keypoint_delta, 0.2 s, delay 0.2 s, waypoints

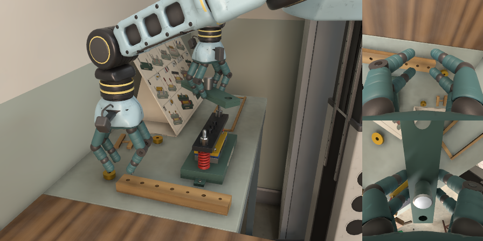R 72 301 890, 0 100 1, 85 -1 53, 39, tips 18 -27 130, 19 28 131, -19 28 131, -19 -28 130. L -113 339 578, 0 100 0, -99 0 17, 24, tips 19 20 131, 19 -20 131, -19 -20 131, -19 20 131. Base. Camera 1273, 0 40 92, 100 1 0

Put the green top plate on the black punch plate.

R491480405506500532494501464t500528489i500457477m500457477r500542477 L501500500495500500503500498i500500500m500501500r500500499 B500500500
